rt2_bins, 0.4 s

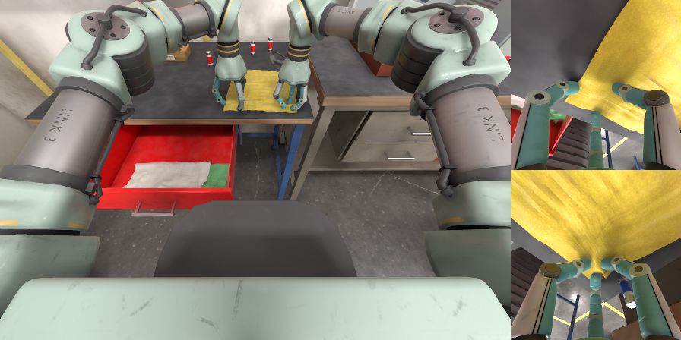R 627 -116 814, 0 1 -100, 26 -97 -1, 18, tips 0 -17 145, 15 8 145, -15 8 145. L 641 71 816, -1 0 -100, 86 -50 -1, 56, tips 0 36 146, 31 -18 147, -31 -18 147. Base. Head 0 55. Camera 98 0 1185, 57 0 -82, 0 -100 0

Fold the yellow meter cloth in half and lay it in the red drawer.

0 128 128 128 128 128 128 214 128 128 128 128 128 128 128 128 128 127 128 125 128 128 128 164 128 127 128 126 130 128 129 128 128 128 128 128 128 128
